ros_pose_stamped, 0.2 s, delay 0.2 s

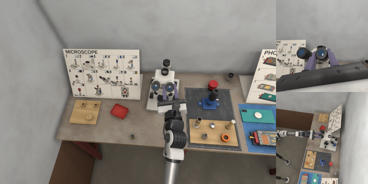R 787 189 272, 99 -16 0, -16 -97 18, 34. Base. Camera 391 339 924, 53 -2 -85, -16 -98 -8
pose: {position: {x: 0.7868, y: 0.1888, z: 0.2718}, orientation: {x: 0.707, y: 0.007, z: 0.697, w: 0.121}}
gripper: {position: 0.0344}
base: {forward: 0.0000, left: 0.0000, turn_left: 0.000}

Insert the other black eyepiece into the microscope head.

pose: {position: {x: 0.7876, y: 0.1895, z: 0.2708}, orientation: {x: 0.707, y: 0.007, z: 0.697, w: 0.121}}
gripper: {position: 0.0494}
base: {forward: 0.0001, left: 0.0001, turn_left: 0.000}
